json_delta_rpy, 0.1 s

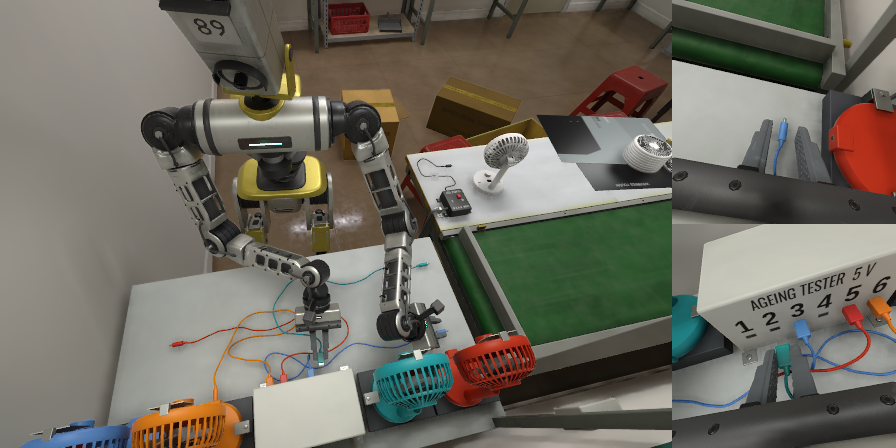R 501 93 62, 76 1 -65, 2 -100 1, 16. L 462 416 51, -8 74 -66, 99 10 -1, 27. Base. Camera 652 99 885, -55 7 -83, 9 100 2

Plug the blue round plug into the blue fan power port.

{"right": {"position": {"x": 3.3, "y": 1.2, "z": -2.6}, "rotation": {"roll": 0.0, "pitch": 0.0, "yaw": 1.3}, "grip": 0.00}}
